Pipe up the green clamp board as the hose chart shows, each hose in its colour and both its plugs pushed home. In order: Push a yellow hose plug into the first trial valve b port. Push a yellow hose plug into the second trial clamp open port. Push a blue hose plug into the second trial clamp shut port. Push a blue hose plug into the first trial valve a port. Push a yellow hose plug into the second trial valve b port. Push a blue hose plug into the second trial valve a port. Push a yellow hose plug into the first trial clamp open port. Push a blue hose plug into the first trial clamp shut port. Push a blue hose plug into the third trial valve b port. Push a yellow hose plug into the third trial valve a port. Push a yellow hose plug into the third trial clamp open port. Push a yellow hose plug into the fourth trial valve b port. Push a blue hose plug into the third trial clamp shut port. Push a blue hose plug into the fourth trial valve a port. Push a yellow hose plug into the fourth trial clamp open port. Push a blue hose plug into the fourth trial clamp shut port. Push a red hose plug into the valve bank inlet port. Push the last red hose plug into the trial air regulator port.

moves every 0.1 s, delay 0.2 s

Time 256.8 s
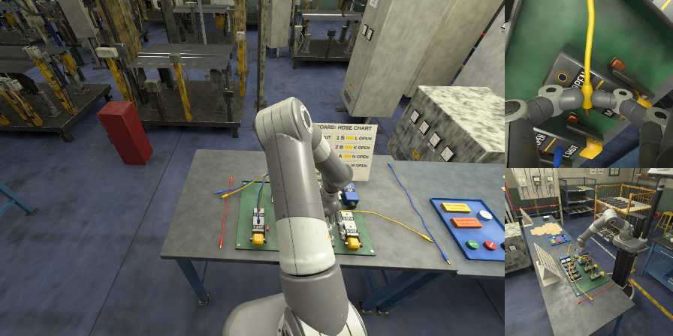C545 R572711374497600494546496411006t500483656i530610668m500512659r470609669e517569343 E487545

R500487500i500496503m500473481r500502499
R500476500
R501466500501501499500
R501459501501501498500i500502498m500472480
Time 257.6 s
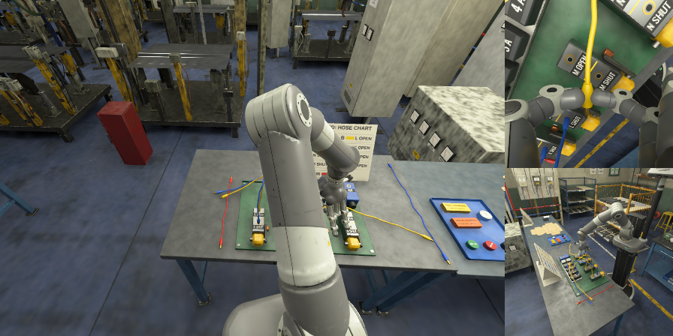C545 R573686375502600497543497410005t500483656i530602674m500512659r470607671e510555330 E487545

R504456504503503492500
R504457505503502490500
R504461506504501487500
R504469507505500485500
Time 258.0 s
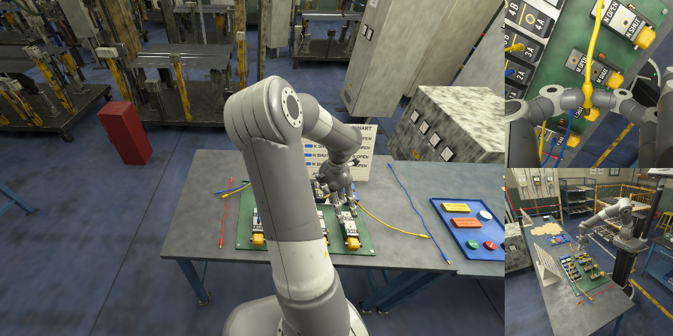C545 R575667376514599502539496408005t500483656i530602674m500512659r470607671e502547318 E487545

R504480507506498484500
R503491506506497484500
R503499506506496485500
R502504507506495485500
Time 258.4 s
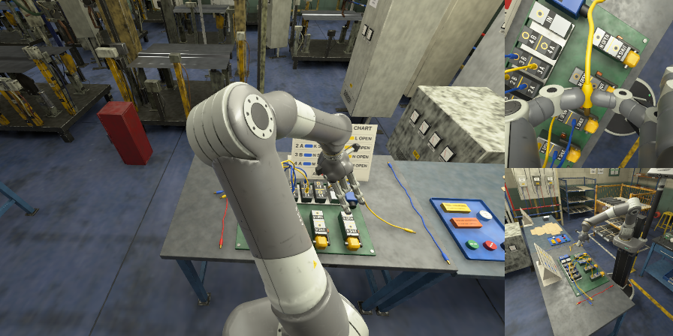C545 R577657379535593511540495409005t500483656i530602674m500512659r470607671e490548310 E487545

R502509506506494485500
R502513506507494486500
R502517505507493486500
R501519505507493486500
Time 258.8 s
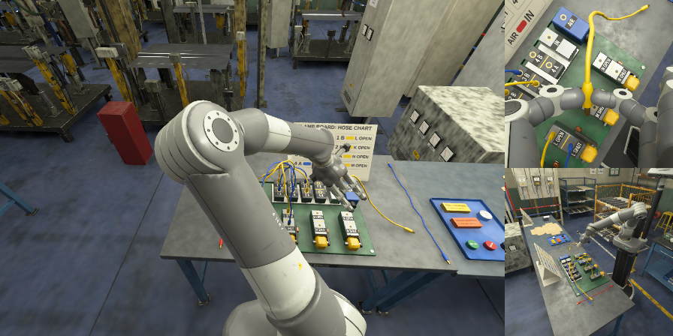C545 R579660382552582523547494412005t500483656i530602674m500512659r470607671e479554309 E487545

R500521505507492487500
R499523504508492488500
R499526503508491488500
R498528502508491488500
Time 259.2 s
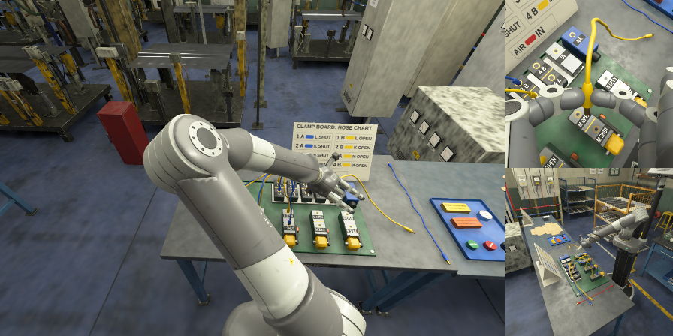C545 R579669385564568537555493417005t500483656i530602674m500512659r470607671e475560312 E487545

R497530502508491489500
R496532502508490489500
R496537502508490490500e488550530
R496540500507491492500e484560527
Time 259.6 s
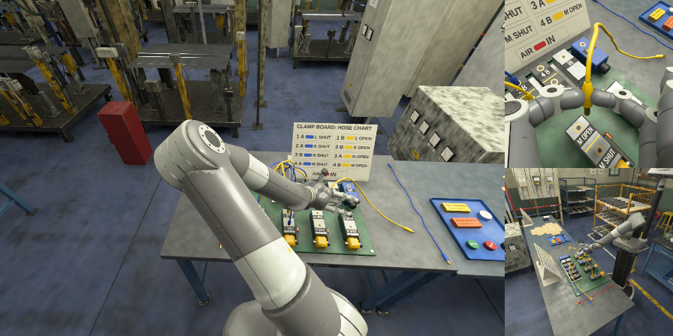C545 R578681386568551553565492425005t500483656i530602674m500511659r470607671e473571322 E487545

R497538500505493494500e485557520
R498532499503495496500e491546514
R499525499502497498500e495534509
R500518499e496521505
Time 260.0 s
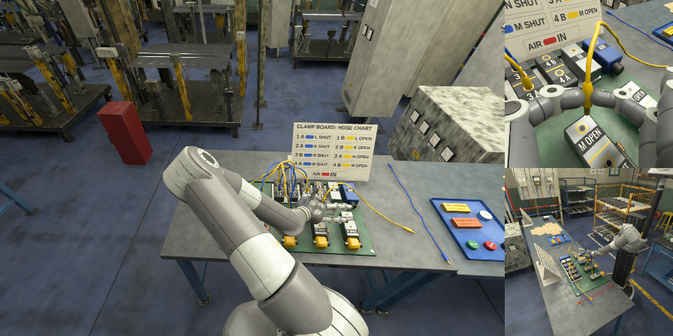C545 R577697387566540564572491431005t500483657i530602674m500511659r470607671e467595331 E487545

R500509500e500510503
Re501503501
hold
hold
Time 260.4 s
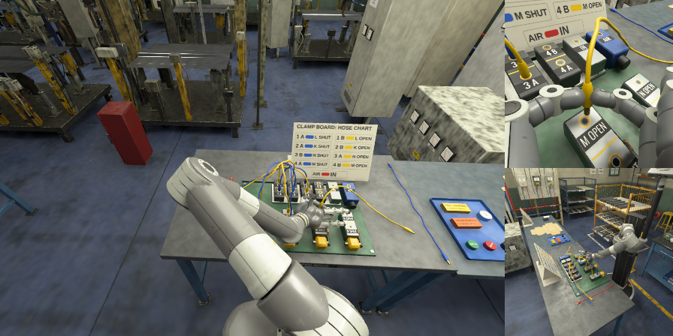C545 R577702387566539565572491432005t500483657i530602674m500511659r470607671e466601332 E487545

R497505498t500516491i500506496m500474481r500501499
R495510497t500514492m500476483
R497510498t500513493m500478485
R501508500t500512494m500479486
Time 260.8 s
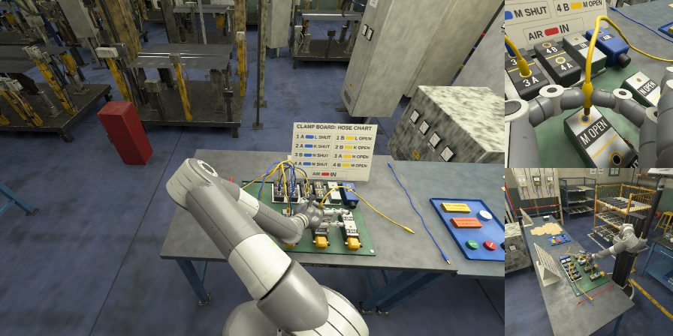C545 R576704386566539565572491432005t500483657i530602674m500511659r470604673e465603332 E487545

R503506501m500480487
R502504501t500511494
Rm500481488
R500502500
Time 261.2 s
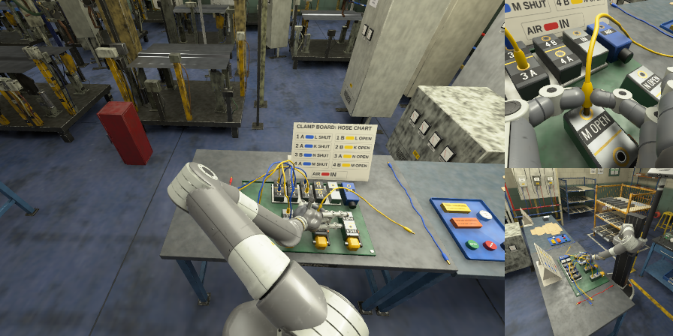C545 R576706386566539565572491432005t500483657i530602674m500511659r470603673e466605333 E487545

hold
Rm500482488
Rt500510494
R499501497
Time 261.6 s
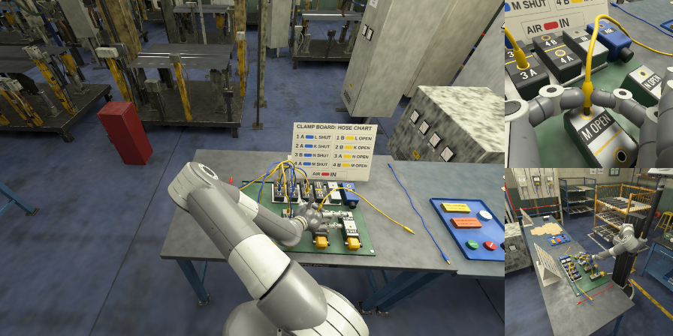C545 R576706386566539564572491432005t500483657i530602674m500512660r470603674e466605333 E487545

R496500494
R495500492
R494501491
R494503491
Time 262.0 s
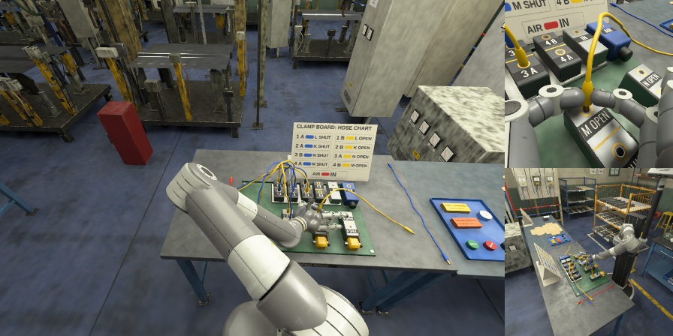C545 R575706385566539565572491432005t500483657i530602674m500511660r470603674e465605332 E487545

R494503492
R496503494
R500503498
R502504501
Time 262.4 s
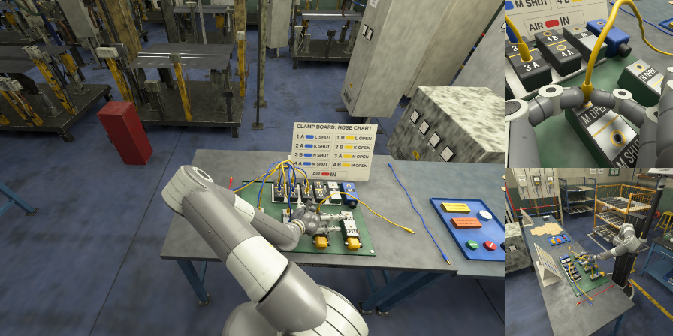C545 R573706382566539565572491432006t500482658i530602674m500511660r470603674e463605330 E487545

R503505502
R503504502500500500500
R503504502
hold
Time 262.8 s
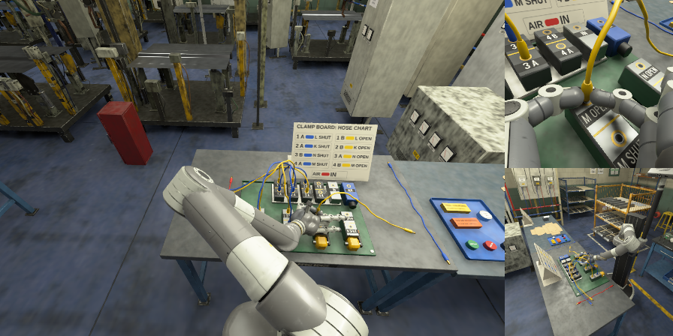C545 R574707383566539565573491432006t500482658i530602674m500511659r470603673e463606331 E487545

hold
hold
hold
R502502501t500506497i500503498m500491495r500501500
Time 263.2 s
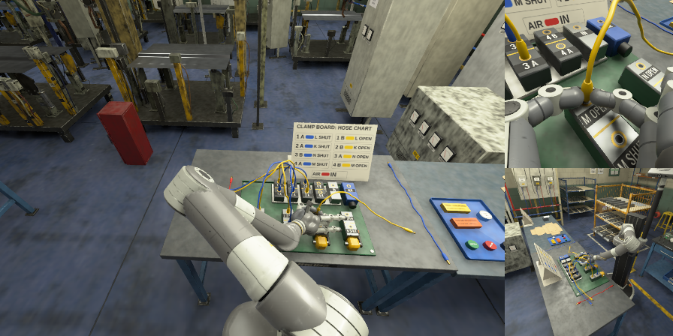C545 R574707383566539565573491432006t500482657i530602674m500511659r470603673e464606331 E487545

R502501501t500500501i500501500m500499500
R502498501t500498500m500501500
R503495501t500497500m500503500r500500501
R504488501t500495500m500504500r500498501
R504484501t500492501i500506496m500510500r500506496
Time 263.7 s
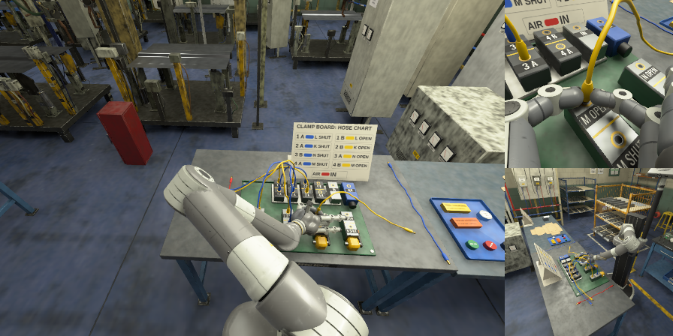C545 R574706383566539565573491432009t500480658i530603674m500512660r470604673e464605331 E487545

R503490500t500492501i500513491r500512492
R501497500t500497500r500513491
Rt500501500i500512491r500511492
Ri500511491
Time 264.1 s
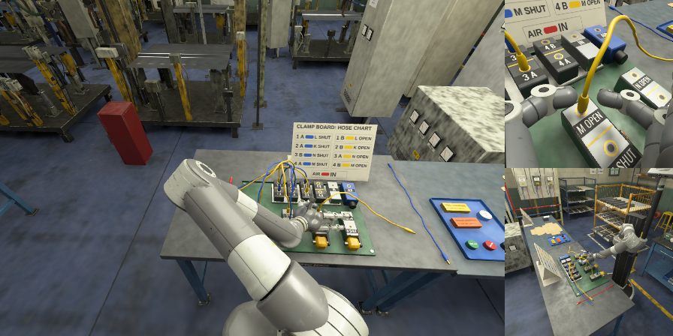C545 R575702383566539565572491432025t500473658i530613667m500522660r470614666e465601331 E487545

Rt500507500i500509492m500496501r500510491
R500500501
Rm500495500
R500499501t500503500m500495500
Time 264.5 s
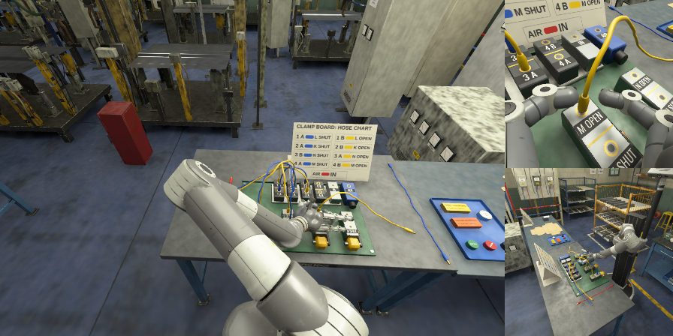C545 R575702383566539565573491432018t500478658i530623658m500520660r470620661e465601331 E487545

Rt500503500m500495500
Rt500503500m500495500
Rt500504500m500495500
Rt500504500m500495500
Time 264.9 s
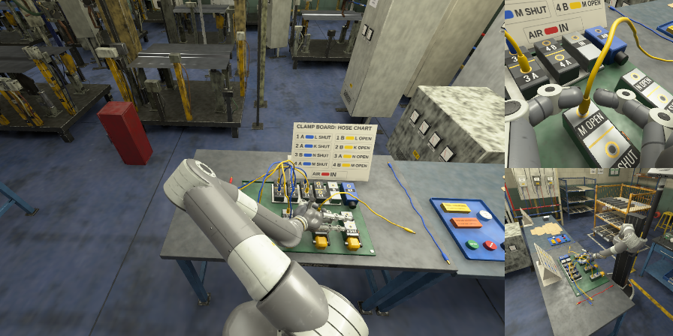C545 R575702384566539565572491432009t500482658i530625657m500514660r470620661e465601331 E487545

R500501500t500499500m500495500
R500503500m500494499
R499505500t500505497i500499501m500493496r500504496
R499507500t500513493i500495505m500483489r500501499
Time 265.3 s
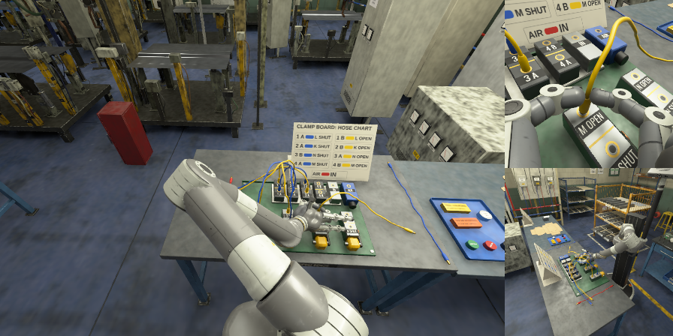C545 R575702384566539565572491432005t500482659i530625657m500510661r470620661e465601331 E487545

R500508500t500520488i500493506m500474480r500498502
R500509500t500521487i500493506m500471478r500495504
R500511501i500492506r500494504
R501509500i500492506r500494505
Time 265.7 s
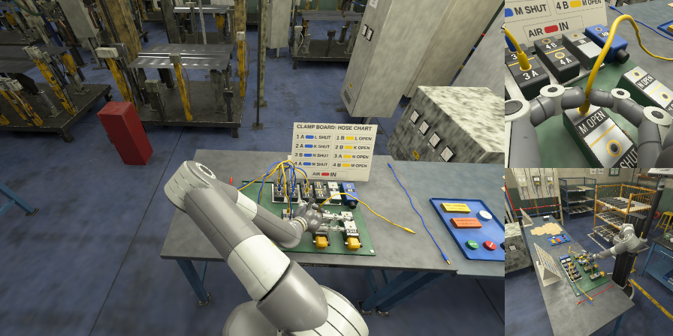C545 R575704384566539565572492432002t500484658i530618662m500509659r470616664e465603331 E487545

R500509500i500492506r500494504
Rt500519488i500492505r500492505
Ri500492505
hold
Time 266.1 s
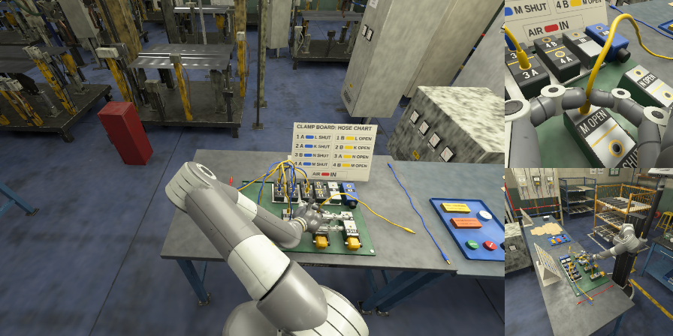C545 R575705385566538565572492431002t500485657i530609669m500510659r470608670e465604332 E487545

Ri500493504r500496502
R501508499m500472480
R501505500t500512493i500503498m500481487r500504498
R500501500t500499498i500514491m500499496r500515490
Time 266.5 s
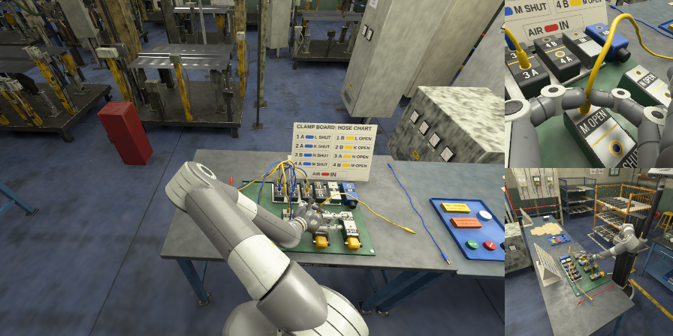C545 R575704384566538565572492432002t500485657i530601674m500509659r470602673e465604332 E487545

R499495499499500500500t500490501i500520486m500513501r500520486e497493496
R498487498498500501500t500489501i500519486m500515501r500516488e500482494
R500474502496500503500t500489501m500515502r500510492
R505466508493501506500t500495501m500506501
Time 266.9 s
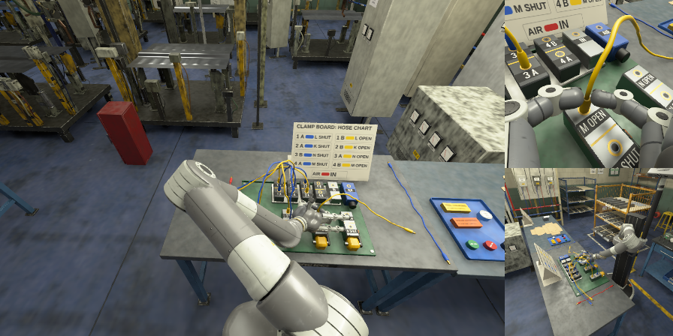C545 R574702383565540564573491432017t500478657i530619661m500519659r470621661e465599330 E487545

R511465514491501507500e533434494
R514466517490501508500m500499500e537438490
R515465519489501509500t500501500e545438488
R519465519487501510500e552441485
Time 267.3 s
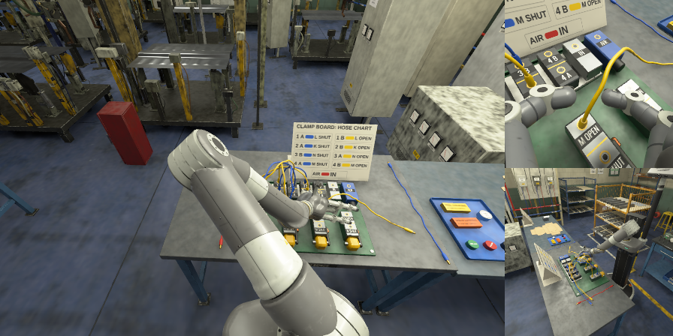C545 R578687389561554557573490432029t500473658i530625657m500525660r470624658e478572327 E487545

R521465520487500511500
R521465519486499511500
R521465515485499511500
R520467509485498511500
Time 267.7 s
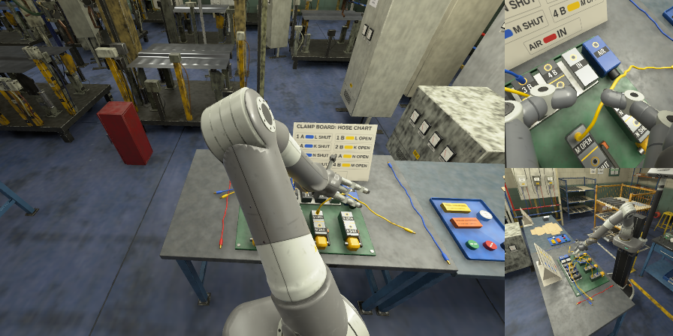C545 R586672397552573545574488434027t500474658i530625657m500524660r470624658e501549320 E487545

R518471502485496510500
R516475492485494510500
R512480483486492509500
R510486474487490508500
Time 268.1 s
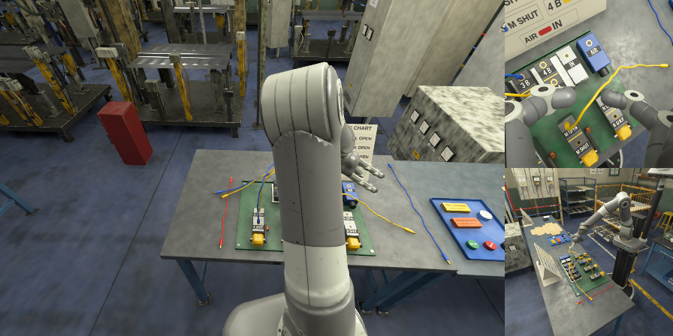C545 R594659397538588529580485442027t500474658i530625657m500524660r470624658e522539313 E487545

R509494467487489507500
R509501464488487505500
R510507463490485504500
R514512465491485504500
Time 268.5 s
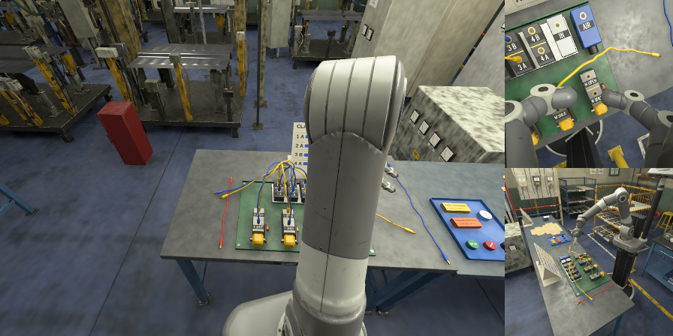C545 R599656384525595517590483460027t500474658i530625657m500524660r470624658e532535305 E487545

R518516468492484503500
R523519475493483502500
R527522480494483502500
R531524486495483502500
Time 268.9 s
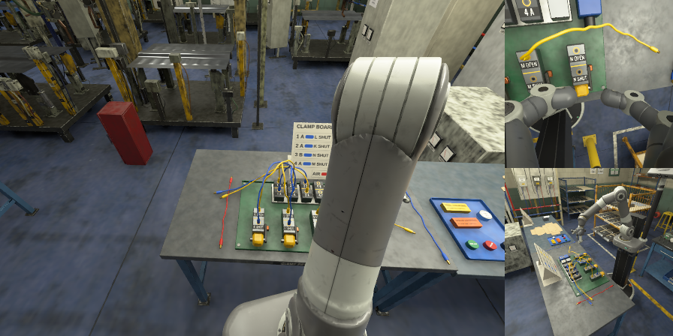C545 R606662370518598511598484486027t500474658i530625657m500524660r470624658e541535304 E487545

R534526490495483501500
R537527495495483501500
R538528498496483501500
R540529500497483500500
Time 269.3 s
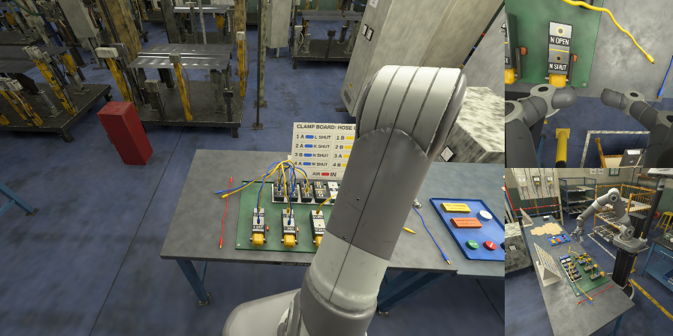C545 R621673365513599507598486513027t500474658i530625657m500524660r470624658e554541312 E487545

R541529502497482500500
R541529504497482500500
R542529506497483500500
R542528506498483500500
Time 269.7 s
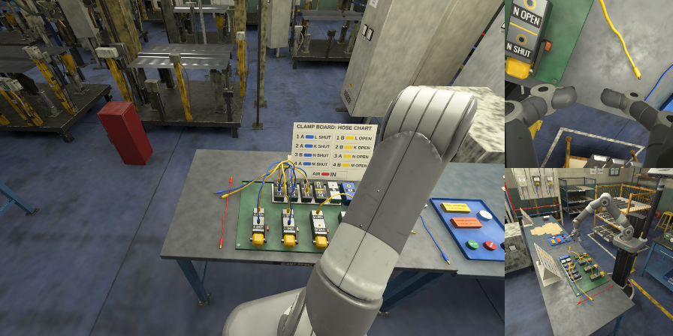C545 R639686365510599504591489540027t500474658i530625657m500524660r470624658e571553319 E487545

R541528506498482500500
R540527506498482500500
R538527506498483500500
R535527505498484500500
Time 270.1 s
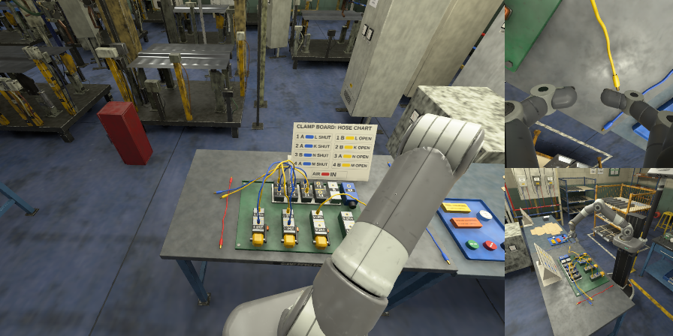C545 R657699368507600502577493563027t500474658i530625657m500524660r470624658e587569322 E487545

R530527505498485500500
R524526504499488500500
R517525503500491499500
R510521502500495499500
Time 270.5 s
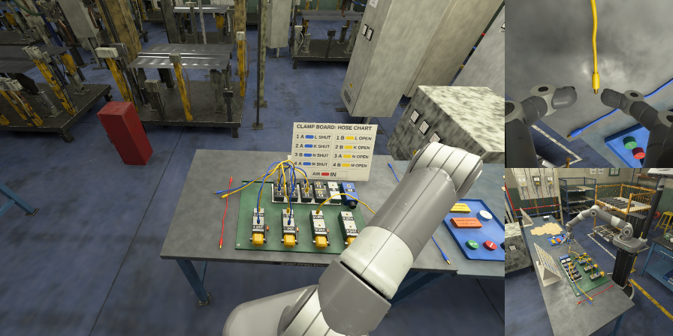C545 R670711369505600500561497579027t500474658i530625657m500524660r470624658e599587323 E487545

R504515501500498499500
R501508500
hold
hold
